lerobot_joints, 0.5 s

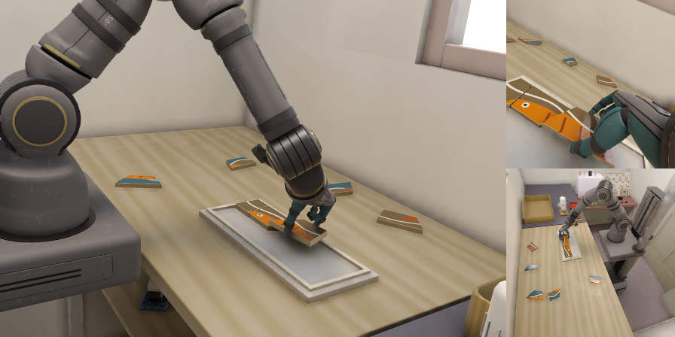R joints 6 32 -27 118 -91 -46 84, 469 -97 44, -1 36 -93, 100 3 0, 35, tips 12 6 105, 13 68 105, 5 37 53. Torso joints 520. Base. Camera -75 -749 431, 52 79 -33, 85 -52 8
{"j1.pos": 6.1, "j2.pos": 31.9, "j3.pos": -26.7, "j4.pos": 118.0, "j5.pos": -90.8, "j6.pos": -46.0, "j7.pos": 84.4, "grip.pos": 43, "thumb_x.pos": 12.2, "thumb_y.pos": 5.6, "thumb_z.pos": 104.6, "index_x.pos": 12.6, "index_y.pos": 68.4, "index_z.pos": 105.3, "middle_x.pos": 5.4, "middle_y.pos": 37.3, "middle_z.pos": 53.1, "t1.pos": 520.4, "forward.pos": 0.0, "left.pos": 0.0, "turn_left.pos": 0.0}

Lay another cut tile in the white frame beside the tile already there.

{"j1.pos": 7.3, "j2.pos": 34.3, "j3.pos": -25.6, "j4.pos": 117.7, "j5.pos": -88.1, "j6.pos": -46.9, "j7.pos": 81.8, "grip.pos": 24, "thumb_x.pos": 12.9, "thumb_y.pos": 19.9, "thumb_z.pos": 103.7, "index_x.pos": 13.7, "index_y.pos": 55.0, "index_z.pos": 103.5, "middle_x.pos": 5.5, "middle_y.pos": 37.3, "middle_z.pos": 53.0, "t1.pos": 520.4, "forward.pos": 0.2, "left.pos": -0.2, "turn_left.pos": 0.0}
